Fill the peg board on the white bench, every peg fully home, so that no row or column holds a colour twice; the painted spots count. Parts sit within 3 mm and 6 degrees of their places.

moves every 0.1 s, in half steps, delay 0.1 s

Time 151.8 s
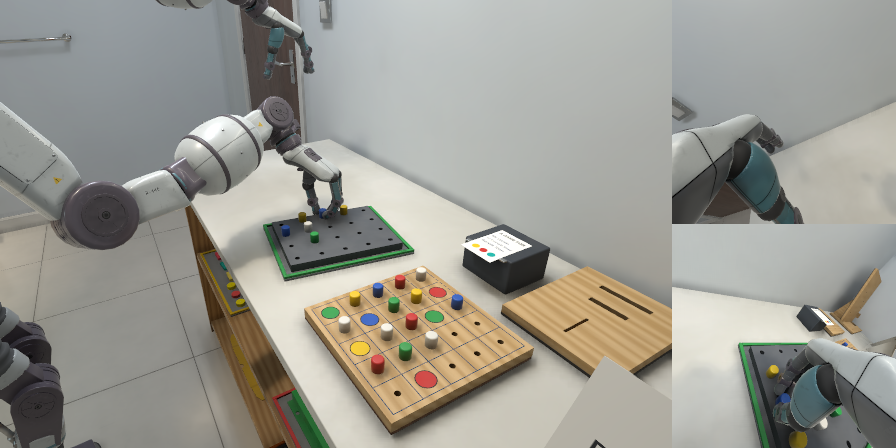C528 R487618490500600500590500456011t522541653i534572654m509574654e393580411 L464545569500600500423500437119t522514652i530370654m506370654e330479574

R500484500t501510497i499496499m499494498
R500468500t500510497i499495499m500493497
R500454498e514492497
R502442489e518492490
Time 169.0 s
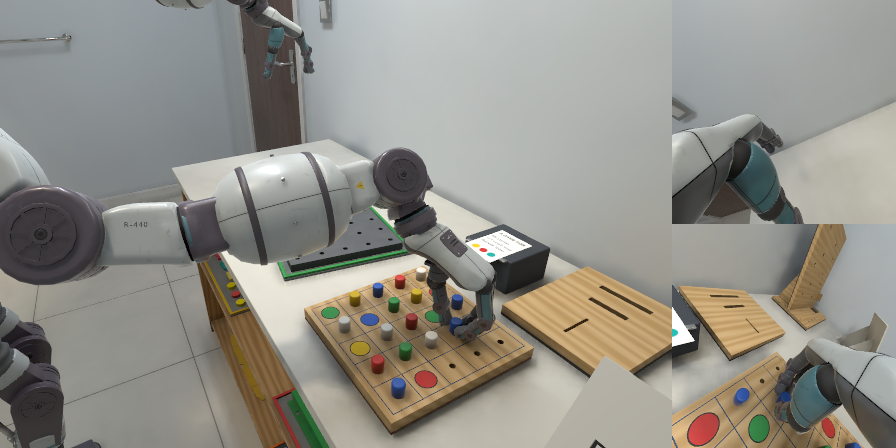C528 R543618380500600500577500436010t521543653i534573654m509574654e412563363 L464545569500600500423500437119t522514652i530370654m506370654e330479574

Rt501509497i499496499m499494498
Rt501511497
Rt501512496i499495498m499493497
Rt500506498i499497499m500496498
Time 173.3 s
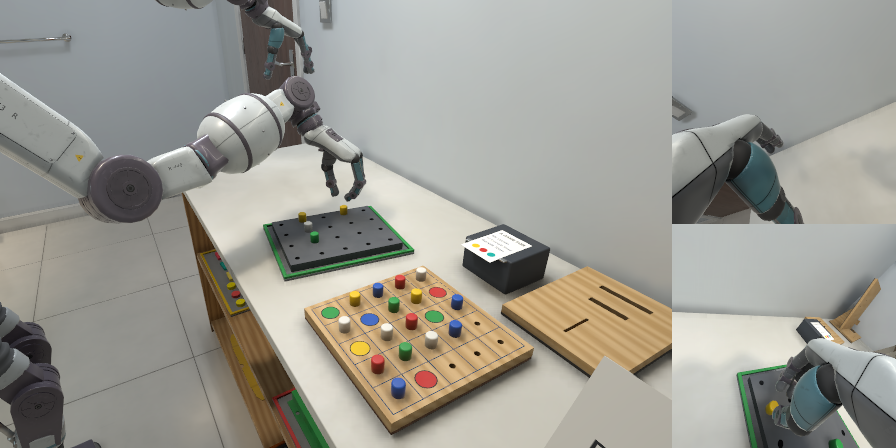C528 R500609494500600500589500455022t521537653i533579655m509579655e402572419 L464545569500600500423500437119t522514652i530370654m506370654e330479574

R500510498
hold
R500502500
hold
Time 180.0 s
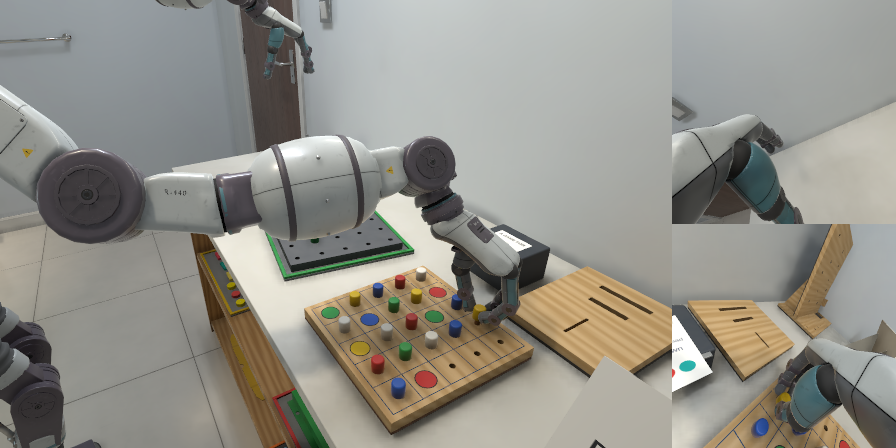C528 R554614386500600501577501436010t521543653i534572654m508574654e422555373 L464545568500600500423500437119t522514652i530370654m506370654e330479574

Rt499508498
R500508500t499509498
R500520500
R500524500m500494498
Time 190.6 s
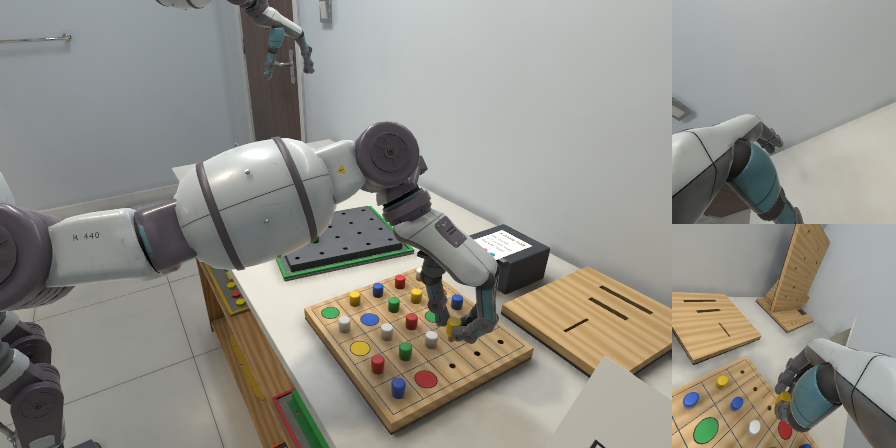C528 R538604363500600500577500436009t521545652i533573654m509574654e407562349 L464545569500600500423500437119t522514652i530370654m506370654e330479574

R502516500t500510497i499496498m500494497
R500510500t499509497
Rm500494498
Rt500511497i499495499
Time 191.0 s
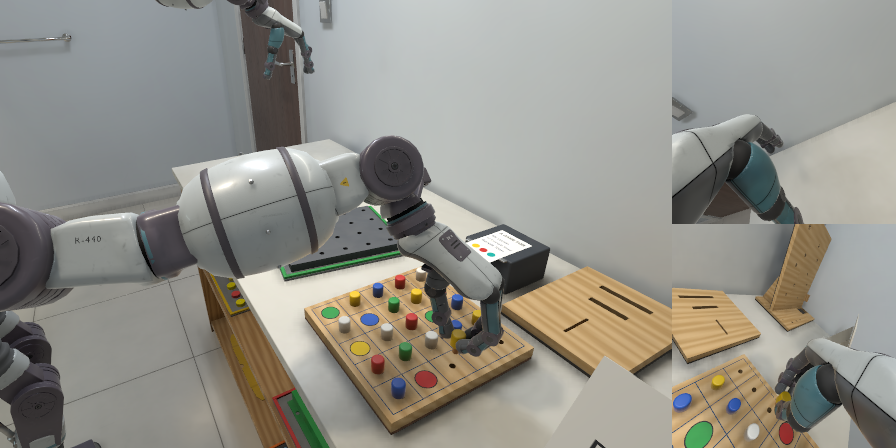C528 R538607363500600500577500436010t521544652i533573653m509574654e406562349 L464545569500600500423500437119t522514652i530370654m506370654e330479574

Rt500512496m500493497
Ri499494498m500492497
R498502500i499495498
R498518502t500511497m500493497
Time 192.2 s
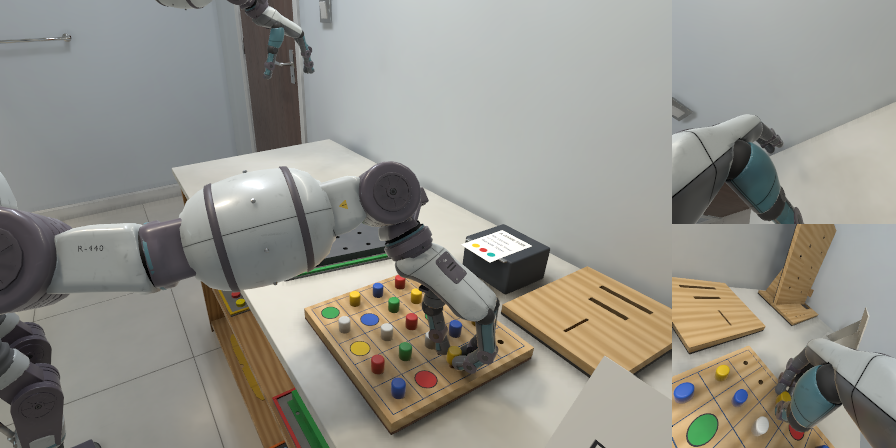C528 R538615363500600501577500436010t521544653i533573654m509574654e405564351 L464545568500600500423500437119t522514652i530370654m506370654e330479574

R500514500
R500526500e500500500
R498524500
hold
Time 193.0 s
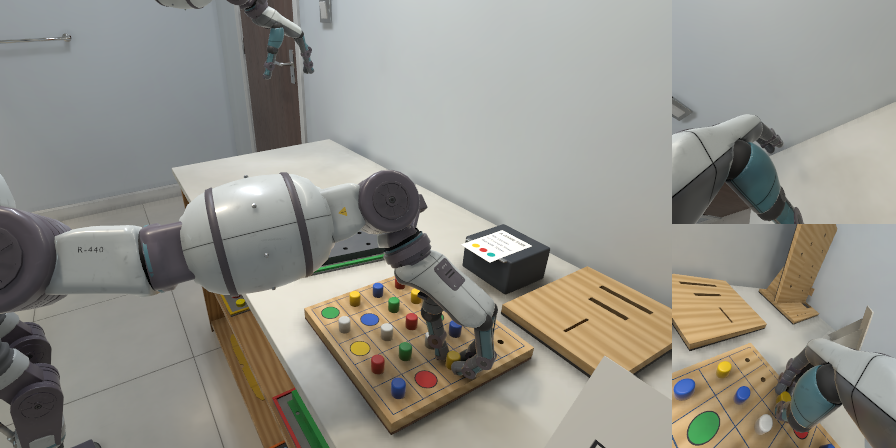C528 R538618363500600501577500436009t521544652i533573654m509574654e405564351 L464545569500600500423500437119t522514652i530370654m506370654e330479574

Rt500499500i500500501m501500500
Ri500501500m501501500
Rt500499500m500501500
Ri500501499m500501500
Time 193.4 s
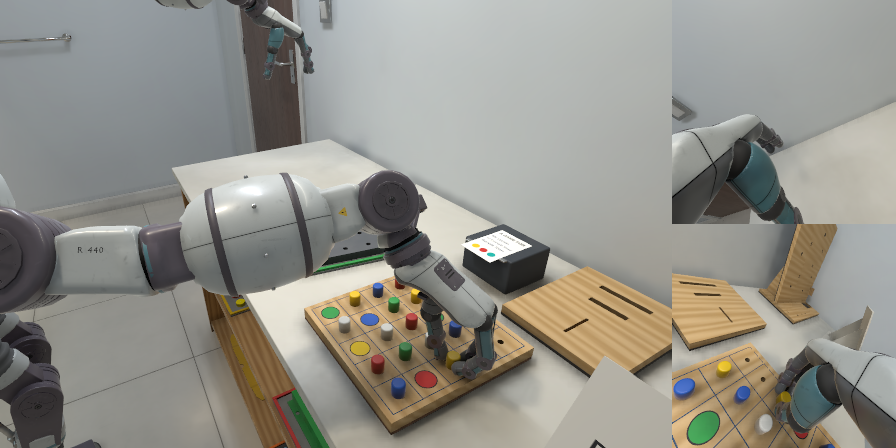C528 R538618363500600501577500436013t521542653i534574654m509575654e405564351 L464545569500600500423500437119t522514652i530370654m506370654e330479574

Rt500499500i500501500m500501500
Rt500497500i499503500m500503500
hold
Rt500496500i499502500m500502500
Rm499500500
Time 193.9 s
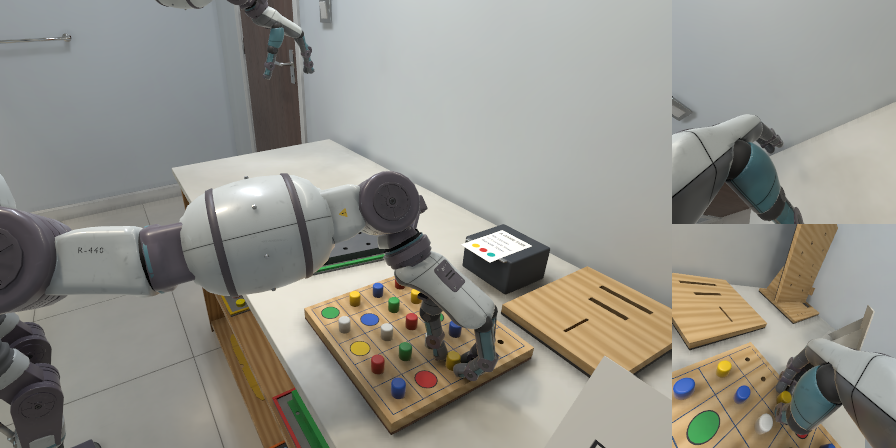C528 R538618363500600501577500436016t521541652i533577654m509578654e405564351 L464545569500600500423500437119t522514652i530370654m506370654e330479574

R500494500i500501500m500499500
R500480500t500497501
R498460502i501500500
R497444505t500499501i501500501m500501501
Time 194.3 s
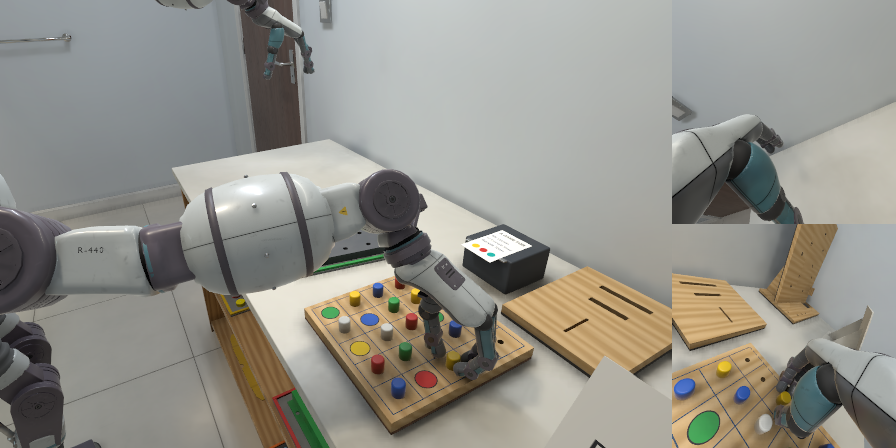C528 R538616363500600501577500436020t521537653i533578654m509578654e405564350 L464545569500600500423500437119t522514652i530370654m506370654e330479574

R490436519i501501501
R478436539500498500500
R462452565498496502500t501500500
R454470585498494502500
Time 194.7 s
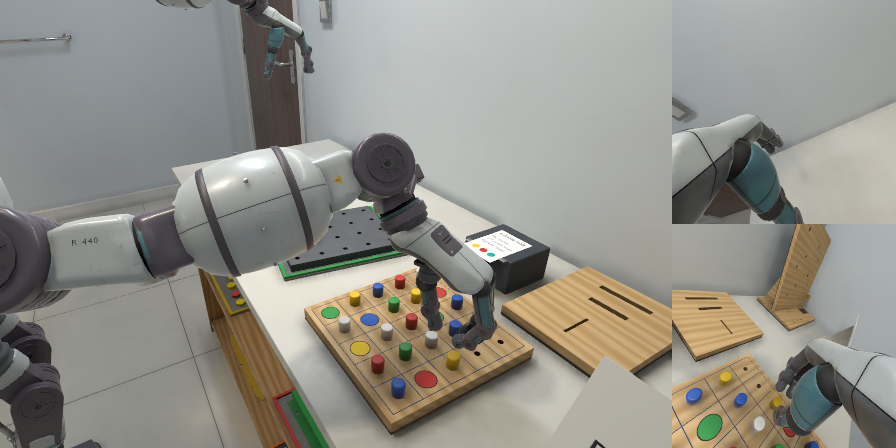C528 R535603369501600501578500437022t521537653i534579655m509579655e404564349 L464545568500600500423500437119t522514652i530370654m506370654e330479574

R448486596500492502500e483522518
R445496601500492502500e482524520
R445500601500492502500e482524524
R445502601500492502500
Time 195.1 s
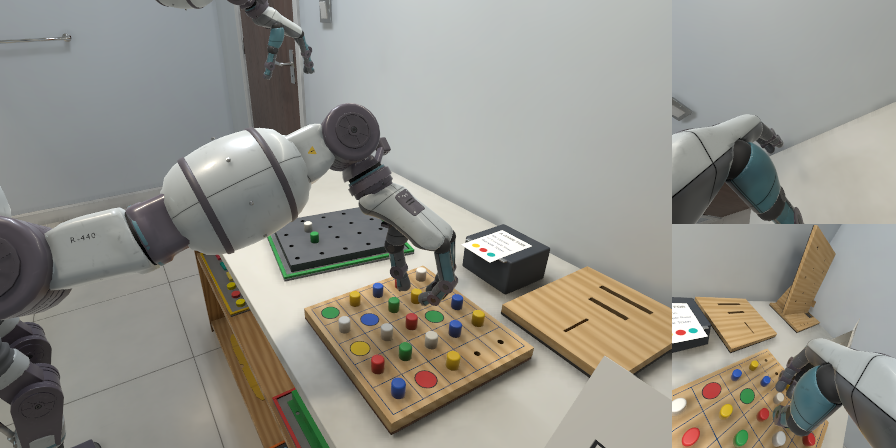C528 R525600388501600500580500441022t521537653i534579655m509579655e400569353 L464545569499600500423500437119t522514652i530370654m506370654e330479574

R445502601500492502500
R447502601500492502500
R447502601500492502500
R447500599500492500500e489520537
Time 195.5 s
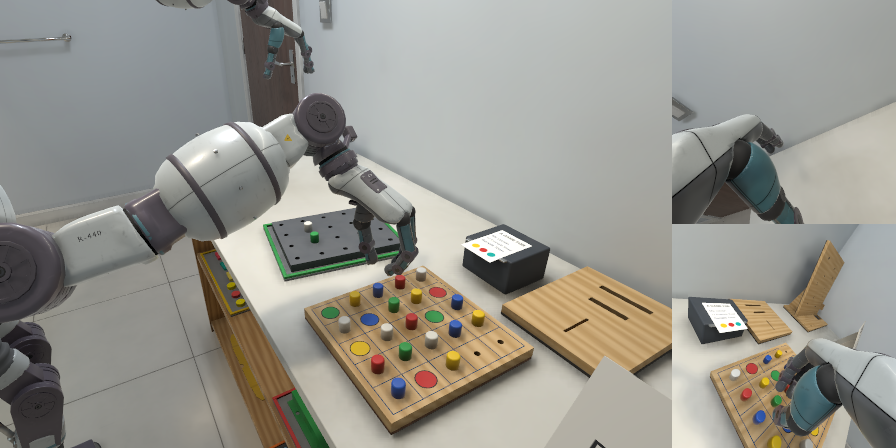C528 R514601408500600500584500445022t521537653i534579655m509579655e397574361 L464545569499600500423500437119t522514652i530370654m506370654e330479574

R447500599500492500500e491518537
R445500599500492502500e492516542
R447500599500492502500e491516547
R445500599500492502500e490516549
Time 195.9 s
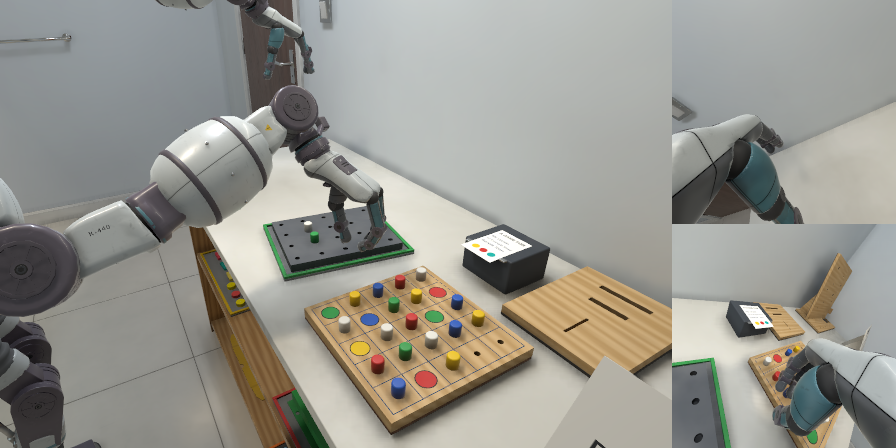C528 R503600428500600500587500450022t521537653i534579655m509579655e395578369 L464545568499600500423500437119t522514652i530370654m506370654e330479574

R445502599500492502500e490516551
R447500601500492502500e492516553
R449498598500492500500e493512555
R446502597500492500500e491512555
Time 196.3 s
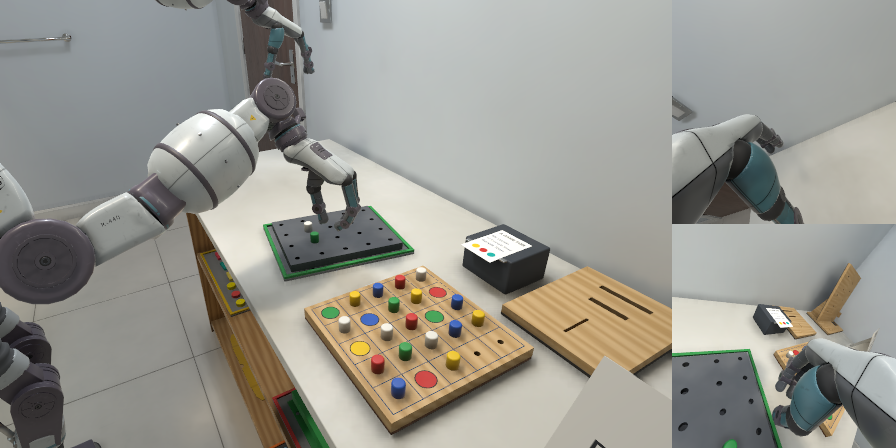C528 R492600448500600500589500455022t521537653i534579655m509579655e394581379 L464545569500600500423500437119t522514652i530370654m506370654e330479574

R448504594500492500500e489510555
R453512587500492502500e488510551
R462524571500492502500e486510540
R472532555e485510528
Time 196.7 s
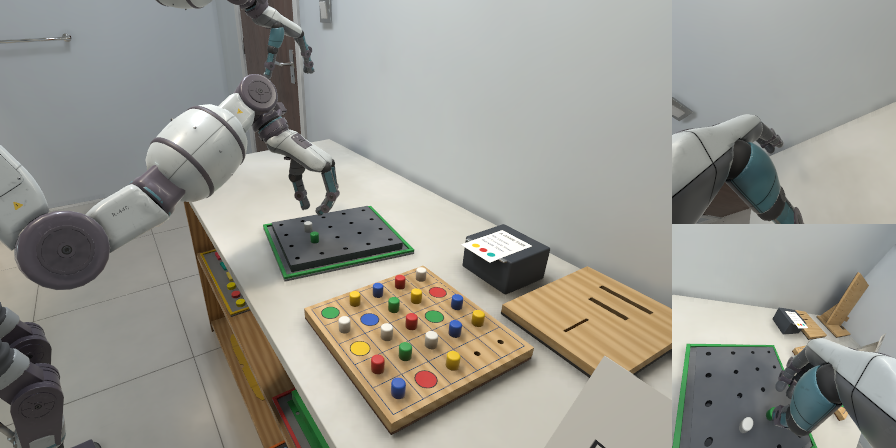C528 R482602466500600500592500460022t521537653i534579655m509579655e391583390 L464545569500600500423500437119t522514652i530370654m506370654e330479574

R482538532
R491534516502498500500
R497526505
R500516500
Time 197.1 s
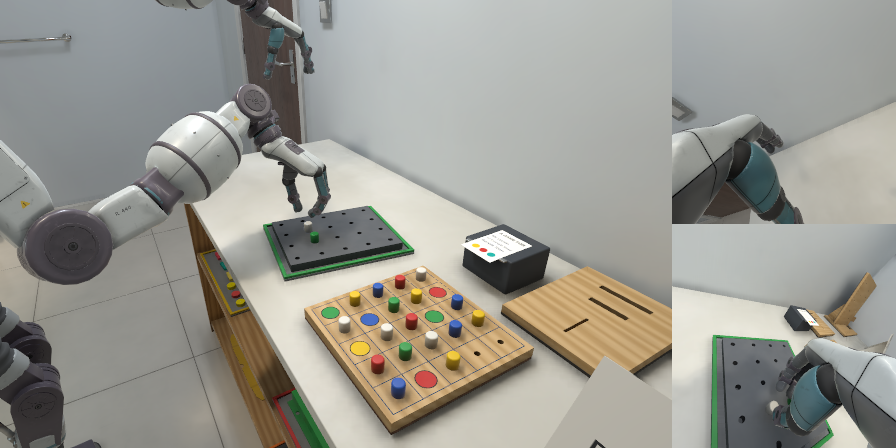C528 R478609473500600500592500462022t521537653i534579655m509579655e389584392 L464545569500600500423500437119t522514652i530370654m506370654e330479574

R500508500
hold
hold
hold
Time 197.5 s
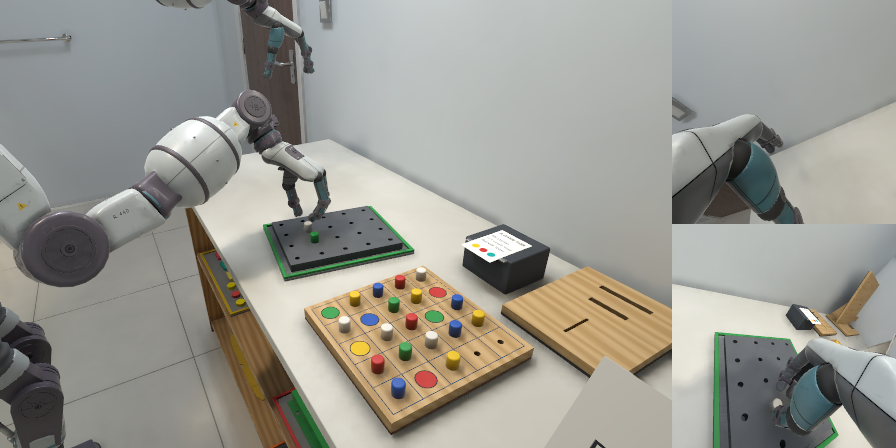C528 R478610473500600501592500462022t521537653i534579655m509579655e388585391 L464545569500600500423500437119t522514652i530370654m506370654e330479574

hold
R500518498
R498534498
R498540500
R500528500
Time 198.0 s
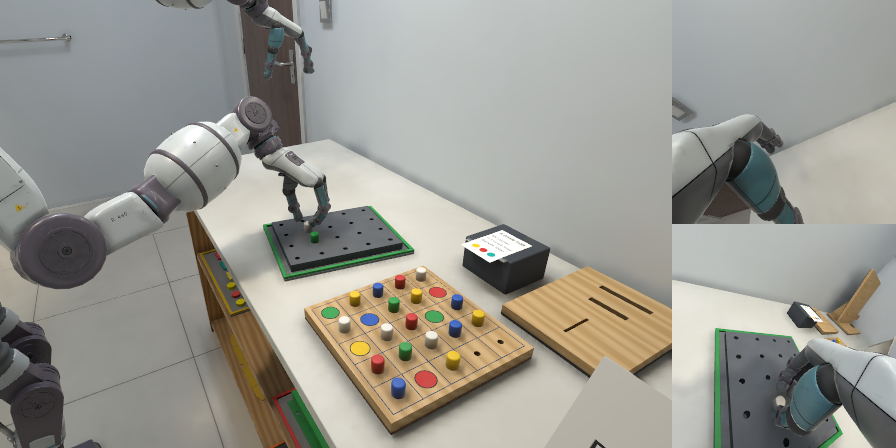C528 R478615472500600501592500462022t521537653i534579655m509579655e387585391 L464545568499600500423500437119t522514652i530370654m506370654e330479574

R500518500
R500510500
hold
R500500500
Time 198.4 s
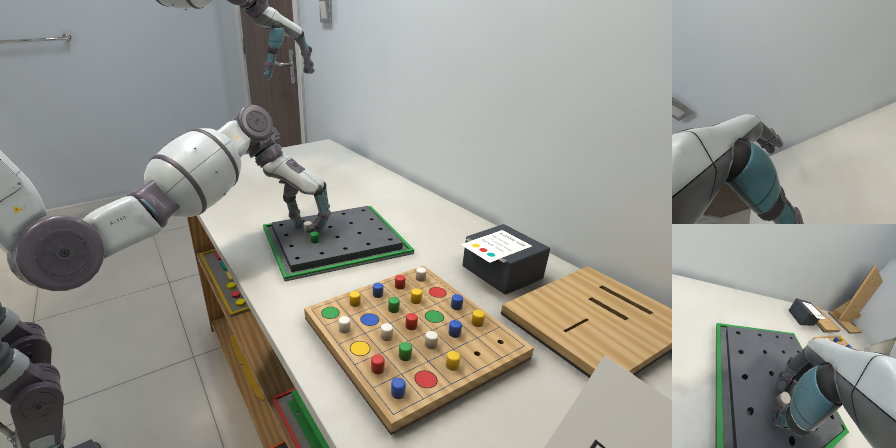C528 R478618472500600501592500462022t521537653i534579655m509579655e386586391 L464545569500600500423500437119t522514652i530370654m506370654e330479574

hold
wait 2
Rt500504500i500496500m500496500
Rt500505500i500495500m500495500
Rt500505500i500494500m500495500
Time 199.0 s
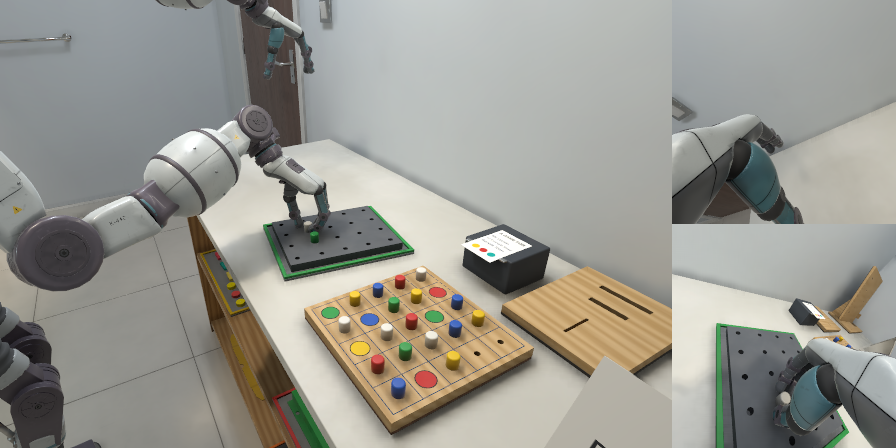C528 R478618472500600501592500462016t522540653i534576655m509576655e386586391 L464545569500600500423500437119t522514652i530370654m506370654e330479574

Rt500502499i500498499m500499499
Rt501510497i499495498m500495498
Rt502518494i498492497m499492496
R500494500t502520493i498491497m499490496
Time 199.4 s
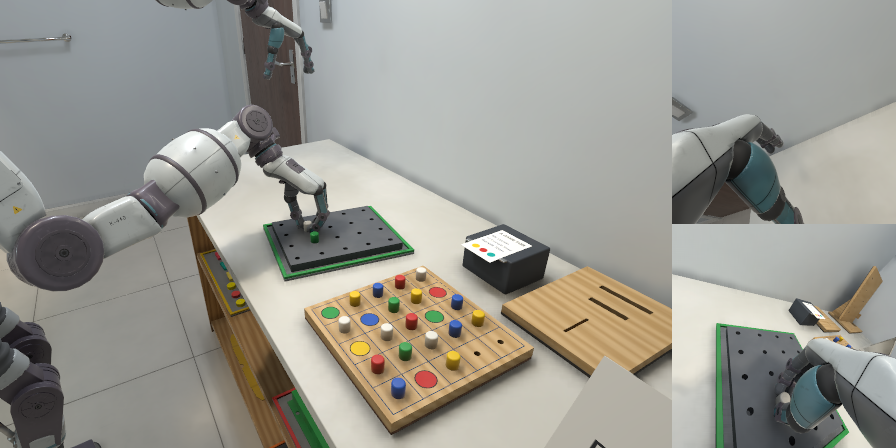C528 R478618472500600501592500462010t522543652i534573654m509574654e386586391 L464545569500600500423500437119t522514652i530370654m506370654e330479574

R500484500t502519493i498491497
R500468500t501518494i498490497
R500456500
R507444493e522488499
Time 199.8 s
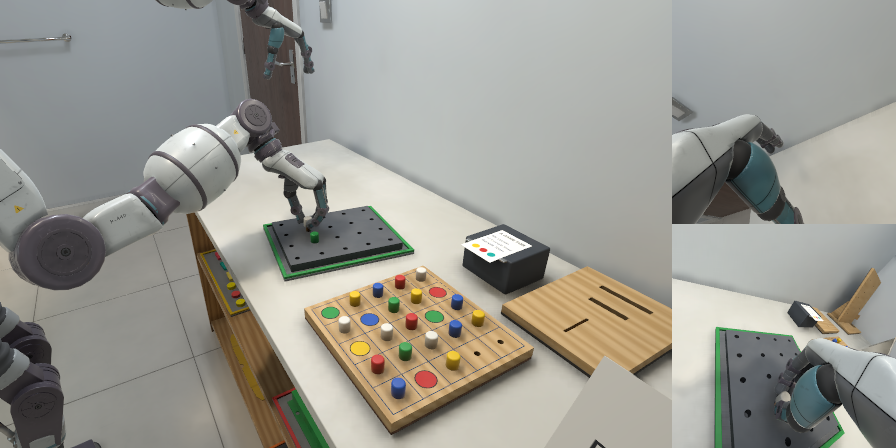C528 R478612472500600501592500462009t522544652i533573654m509573654e387585391 L464545569500600500423500437119t522514652i530370654m506370654e330479574

R514438479498502500500t501516495i499491497e527484492
R531444455500506500500t501515495i499492497m500492497e529484480
R549460429500506502500e526484466
R561480410500508502500t501514496i498493498m500493497e523484454
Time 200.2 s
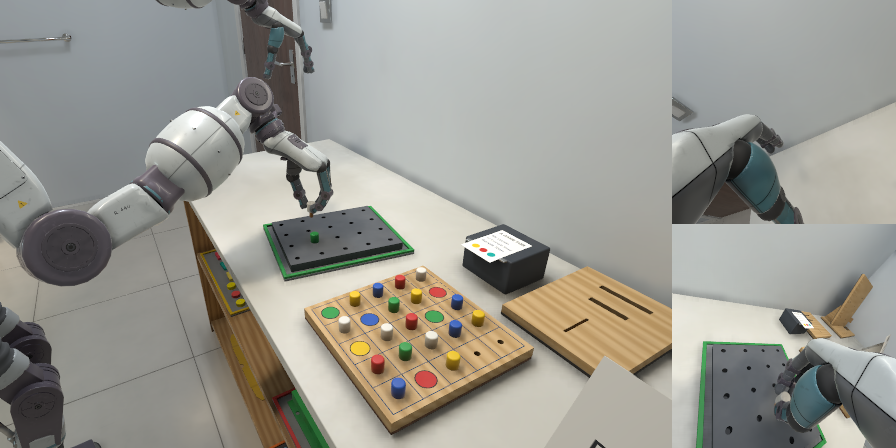C528 R484602464500600501591500459009t522544652i534572654m509573654e392582387 L464545569500600500423500437119t522514652i530370654m506370654e330479574

R566490405500508500500t501513496i498494498e520484451
R564498405500508500500e518484449
R564500405500508500500t501512496m499494497
R566498405500508500500i499494498
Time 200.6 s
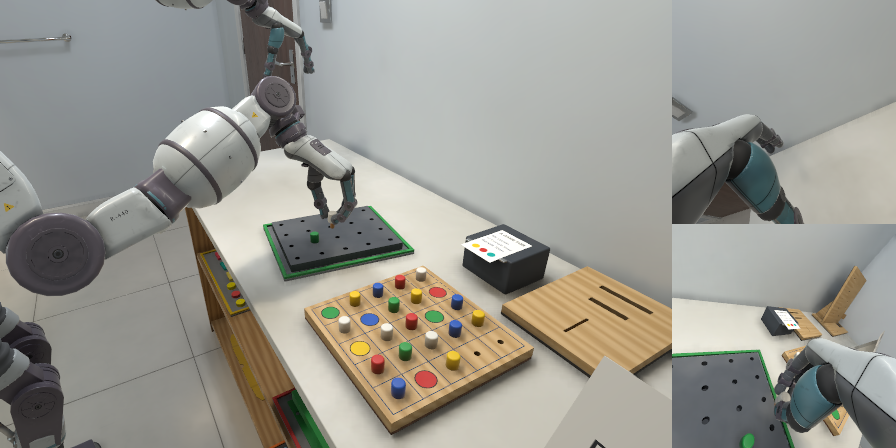C528 R497601445500600501589501454009t522543652i533573654m509573654e396579378 L464545568500600500423500437119t522514652i530370654m506370654e330479574

R564500405500508500500
R564502405498508498500
R564502405500508498500e519478455
R566498405500508498500
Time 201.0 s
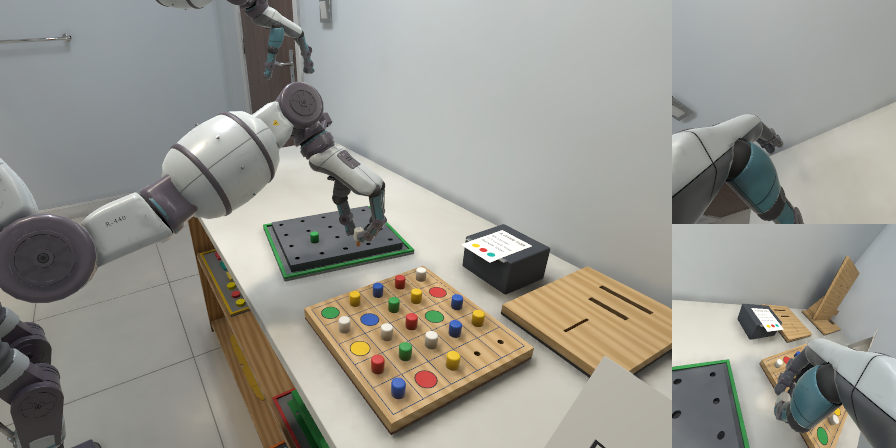C528 R510601426499600500586501449009t522543652i534573654m508573654e399575370 L464545569500600500423500437119t522514652i530370654m506370654e330479574

R566498403500508498500
R564500405500508498500
R564500405500508500500
R564500405500508500500e525470470
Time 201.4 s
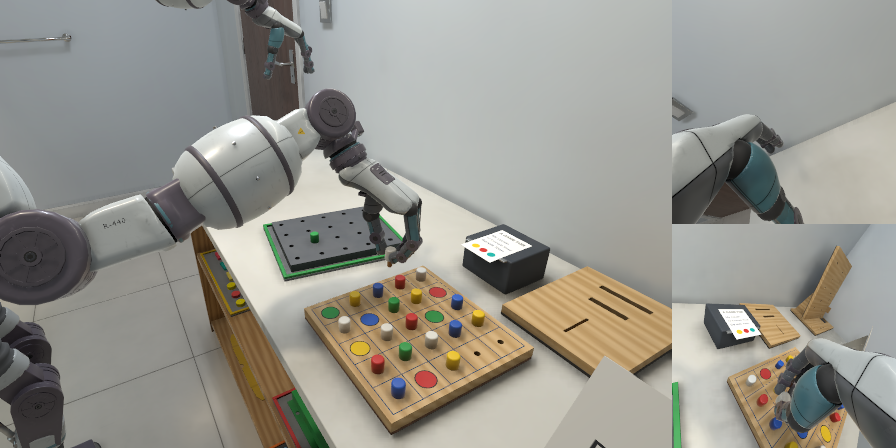C528 R523601407499600501583501445009t522543652i534573654m508573654e404570363 L464545568500600500423500437119t522514652i530370654m506370654e330479574

R566498405500508498500e526468470
R566500405500508498500e525468474
R565500407500508498500t500513496i499493497e527468482
R563500409500508498500
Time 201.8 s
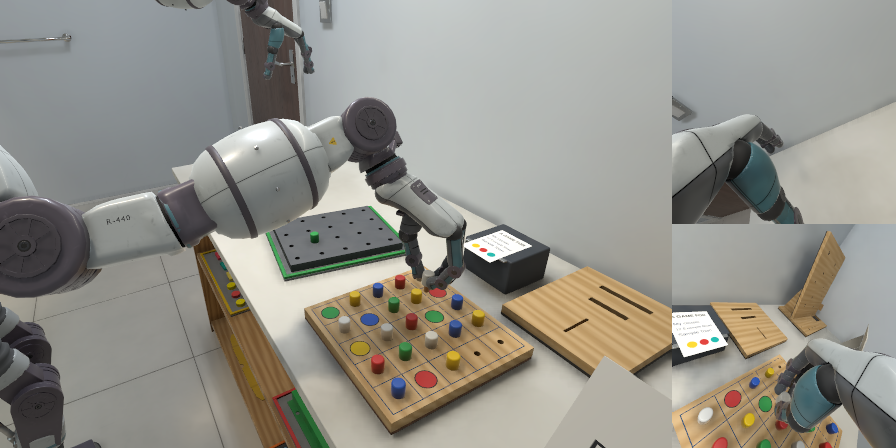C528 R537601387499600501580501440009t522543652i534572654m508573654e410563359 L464545568500600500423500437119t522514652i530370654m506370654e330479574

R556504417500508498500
R551510428500506498500t501514496m500493497
R539516443500504498500i498493498m500492497
R528520459t501515495
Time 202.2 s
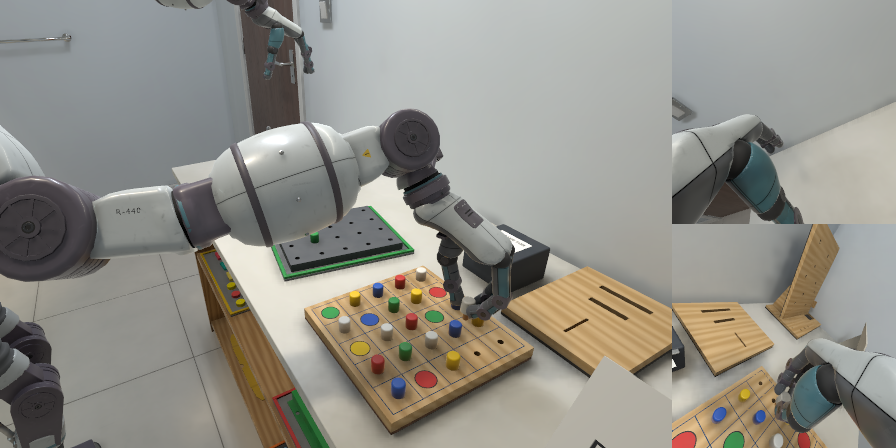C528 R547602372499600501578501437009t521544652i534572654m508573654e415557358 L464545569500600500423500437119t522514652i530370654m506370654e330479574

R516524476t501514495
R506522491498502498500
R502516500t501512496i499493498m500493497
R500508502
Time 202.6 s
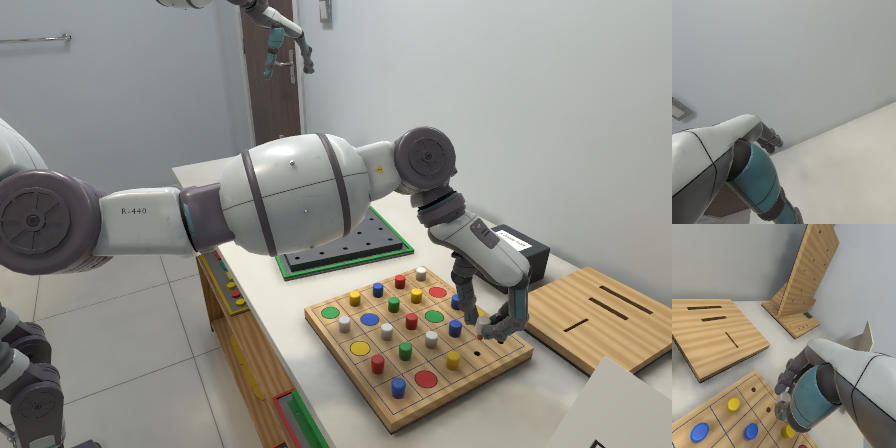C528 R549607369499600500577501436009t521544652i534572654m508574654e416557359 L464545569500600500423500437119t522514652i530370654m506370654e330479574

hold
hold
R500518502
R502536502
R502542502t500511497i498494498
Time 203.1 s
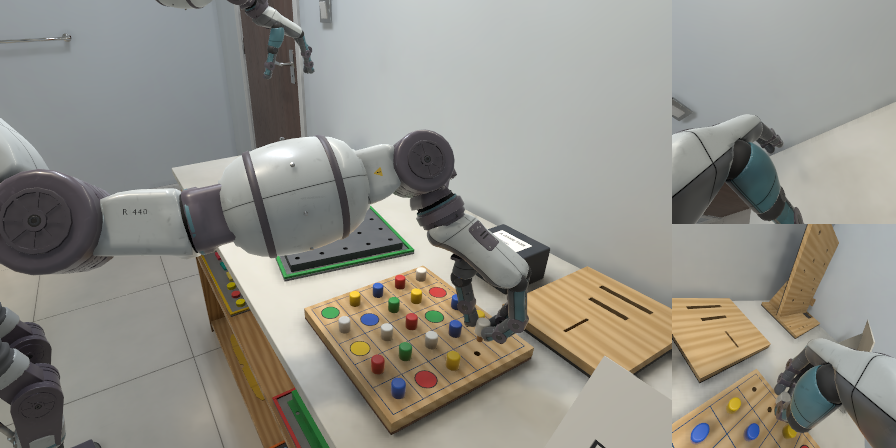C528 R549609369500600500577500436009t521544652i534572654m509574654e416558360 L464545568500600500423500437119t522514652i530370654m506370654e330479574

R502530502
R500520500m500494497
R498514500t501511497i499495498
hold
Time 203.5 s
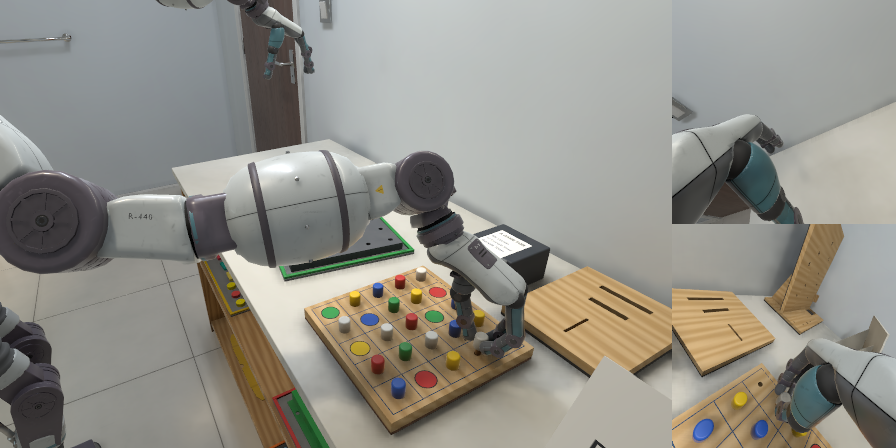C528 R550615369500600500577500436009t521543653i533572654m509573654e416558361 L464545569500600500423500437119t522514652i530370654m506370654e330479574

hold
hold
R500514500
R500524500t501512496i499494498
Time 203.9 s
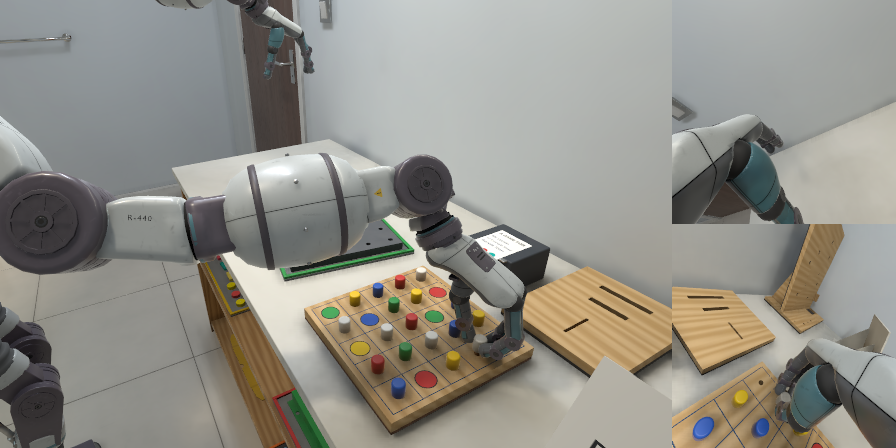C528 R549615369500600500577500436009t521543653i533572654m509574654e416558361 L464545569500600500423500437119t522514652i530370654m506370654e330479574

R500522500
hold
R500508500t501514495m500493497
Rt502515495i499494498
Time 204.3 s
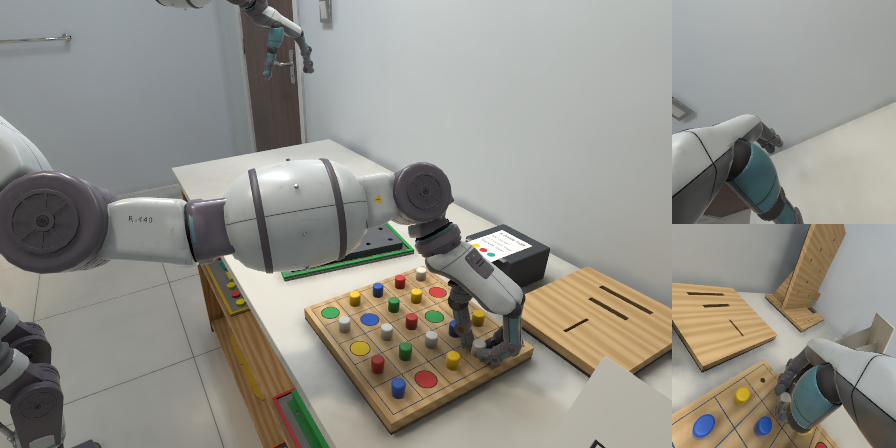C528 R549618369500600500577500436009t521543652i534571654m509573653e416559362 L464545569500600500423500437119t522514652i530370654m506370654e330479574

Rt502516495
Rt501508498i499497499m500496499
Rt499500500i499500500m499500500
Rt500499500i500501500m500501500
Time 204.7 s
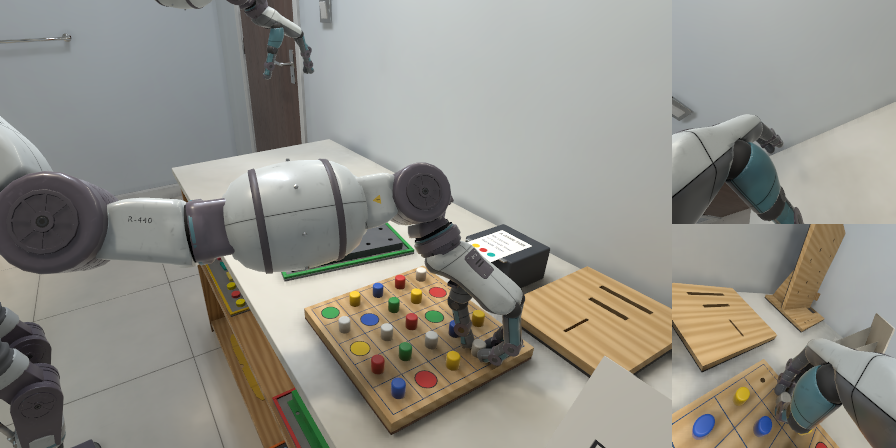C528 R549618369500600500577500436010t521542653i534572654m509573654e416559362 L464545569500600500423500437119t522514652i530370654m506370654e330479574

Ri500501500
Rt500499500i500501500m500501500
Ri500501500m500501500
Rt500497500i500503500m500503500
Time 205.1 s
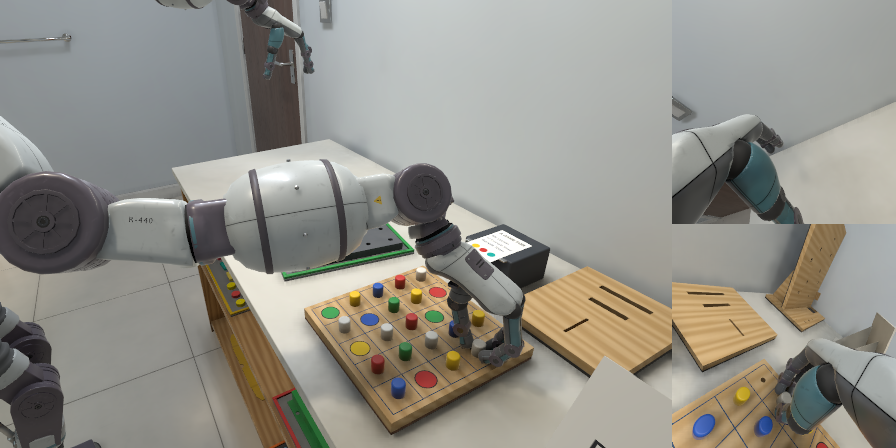C528 R549618369500600500577500436013t521541652i534573654m509575654e416559362 L464545569500600500423500437119t522514652i530370654m506370654e330479574

Ri500503500
Rt500496500i500503500
hold
R500496500t501497501i500502500
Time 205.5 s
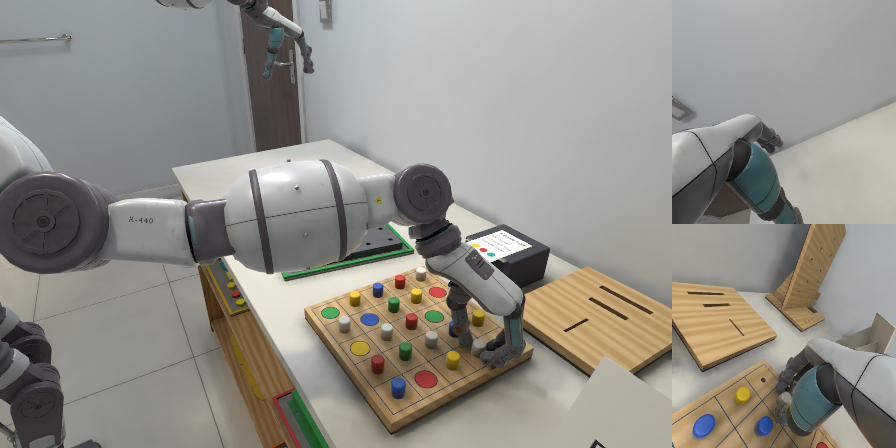C528 R550618369500600500577500436017t520539652i534576653m509578654e416559362 L464545569500600500423500437119t522514652i530370654m506370654e330479574

R500482500t501497501
R498462502
R497444505t500501500i500501500
R485438517500498500500t500500501i500502501m500501501e496496480
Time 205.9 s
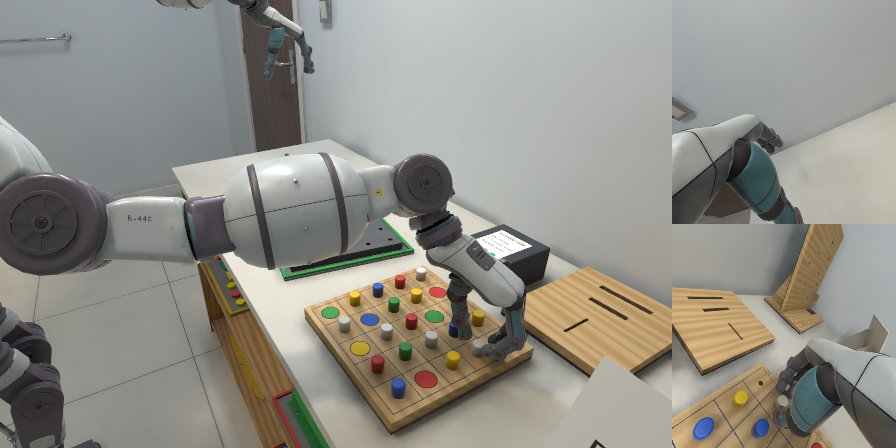C528 R549612370500600500577500436020t521537653i534577654m509578654e416558360 L464545569500600500423500437119t522514652i530370654m506370654e330479574

R471438537
R455450558500496500500
R444468577500494502500
R437486589500494502500
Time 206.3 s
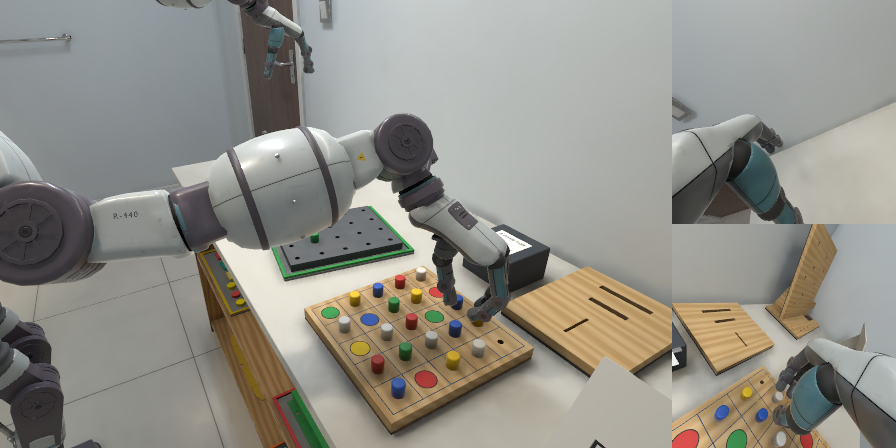C528 R541601380501600500578499438022t521537654i534579655m509579655e411561358 L464545568500600500423500437119t522514652i530370654m506370654e330479574

R433498591500494502500
R433502591500494502500e470532512
R433502591500492502500
R433500591500492502500
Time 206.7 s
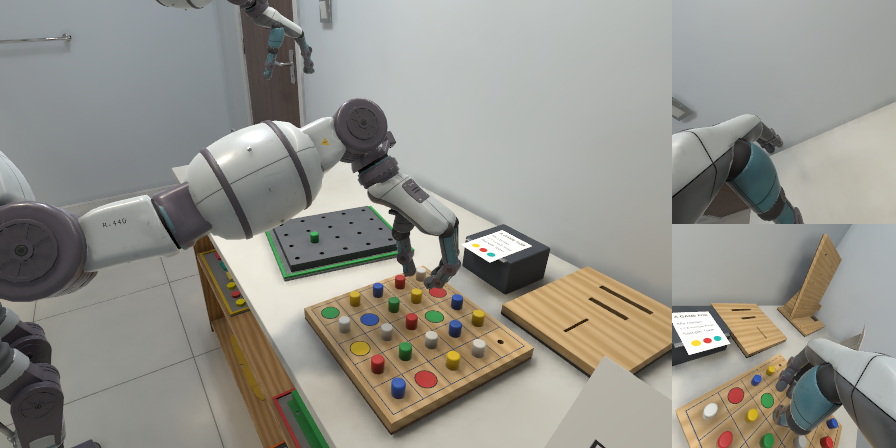C528 R528601398501600500581499442022t521537654i534579655m509579655e405568360 L464545569499600500423500437119t522514652i530370654m506370654e330479574

R433502591500494502500
R433502591500494502500
R431502592501494504500e479522529
R433500589500494502500
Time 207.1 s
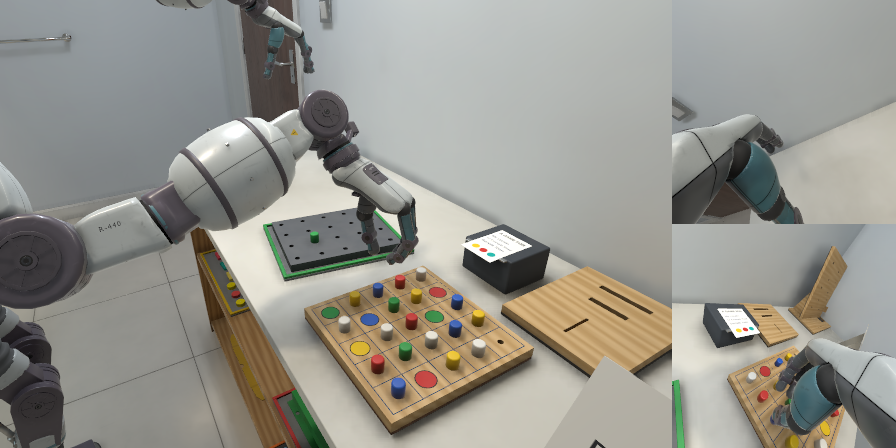C528 R514601416501600500584499445022t521537654i534579655m509579655e400574366 L464545569499600500423500437119t522514652i530370654m506370654e330479574

R435500591500494502500
R433504591500492502500
R433502591500492502500
R433500591500492502500e485518538
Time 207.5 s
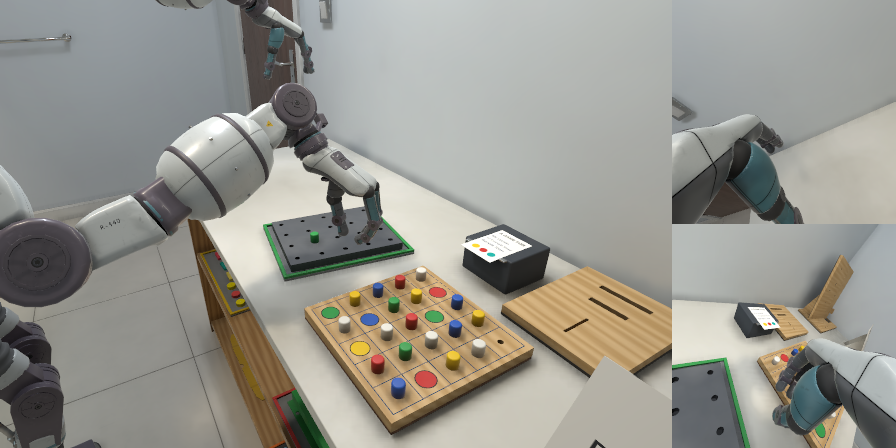C528 R501601435501600500586500450022t521537654i534579655m509579655e395579373 L464545569499600500423500437119t522514652i530370654m506370654e330479574

R435500589500494502500e488516539
R436506585500494502500e484516540
R443510579500494500500e482516541
R453520567500494500500e482514532
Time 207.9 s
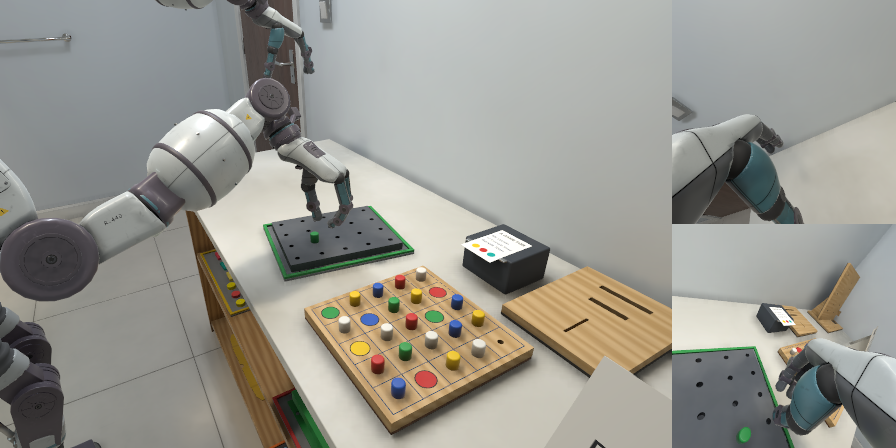C528 R488602452501600501588500453022t521537654i534579655m509579655e392582381 L464545569500600500423500437119t522514652i530370654m506370654e330479574

R463532548
R478536531500496502500
R491532514
R497524505
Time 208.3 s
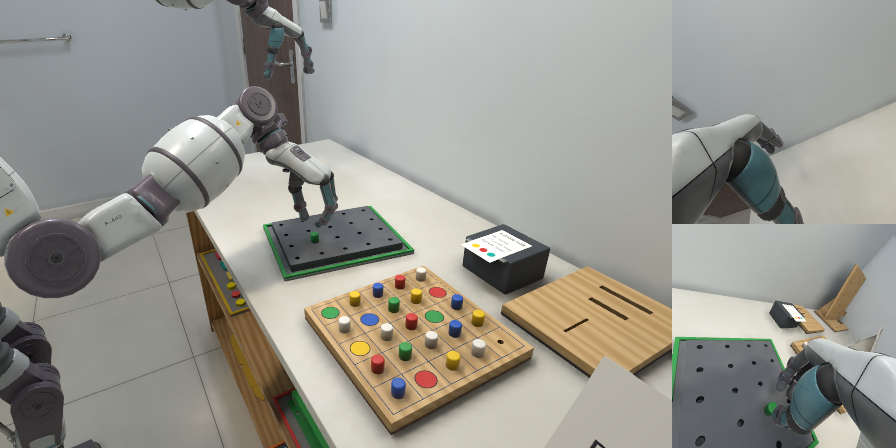C528 R483608459500600500590500456022t521537654i534579655m509579655e389584384 L464545569500600500423500437119t522514652i530370654m506370654e330479574

R498518500
R500510500
hold
hold
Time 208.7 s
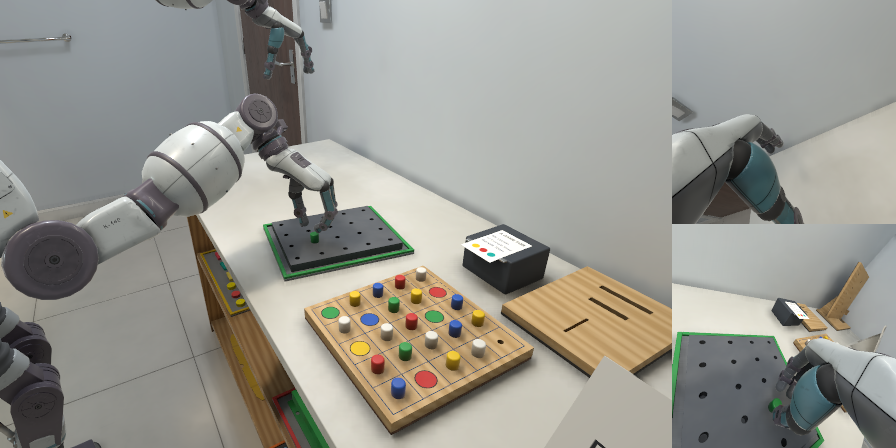C528 R483610459500600500590500456022t521537654i534579655m509579655e388585384 L464545569500600500423500437119t522514652i530370654m506370654e330479574

hold
R500518500
R502536500
R500542500
R500530500
